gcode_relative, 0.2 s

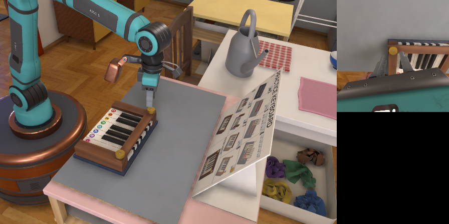R 771 -33 128, 0 0 -100, 38 -93 0, 37. Camera 1153 -713 731, -32 70 -64, 88 47 8

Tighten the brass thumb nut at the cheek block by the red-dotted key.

G91 G1 X-21.6 Y-0.5 Z53.3 A0.0 B0.0 C14.9 S37.1
